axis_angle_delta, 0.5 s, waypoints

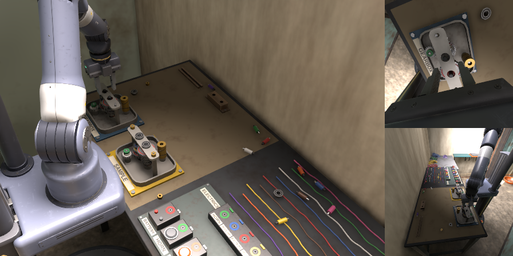R 295 347 130, 0 0 -100, 100 -1 0, 41. Base. Camera -48 -752 939, 40 63 -67, 85 -53 1

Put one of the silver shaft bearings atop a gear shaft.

position: 5.1 3.0 0.8; rotation: 0.91 0.42 -0.04 0.5; gripper: 4.1
base: 0.0 0.0 0.0
